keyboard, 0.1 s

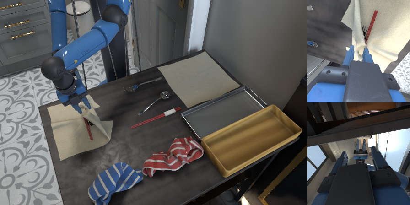R -374 750 755, 46 0 -89, 89 0 46, 70. L -278 714 591, 18 98 9, -87 20 -45, 28. Base. Camera 790, 0 76 65, 100 1 0

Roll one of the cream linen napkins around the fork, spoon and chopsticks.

L> d20 r1 w1 k1 j2
